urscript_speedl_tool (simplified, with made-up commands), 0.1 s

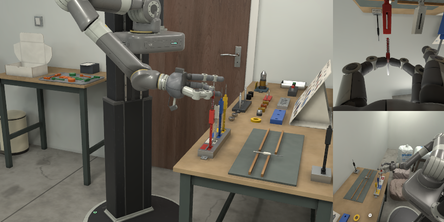R 175 326 1340, 95 14 -28, 29 -5 96, 4, tips 0 -16 158, 30 96 176, 0 11 160, -30 95 177. Base. Camera 556, 0 28 96, 100 -2 0

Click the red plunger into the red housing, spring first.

speedl(in_tool([0.000, 0.000, 0.000, 0.00, 0.00, 0.00]), a=5)
rq_move(255)
set_thumb([0.000, 0.000, 0.000])
set_index([0.000, 0.000, 0.000])
set_middle([0.000, 0.000, 0.000])
set_ring([0.000, 0.000, 0.000])
set_base([0.000, 0.000, 0.00])
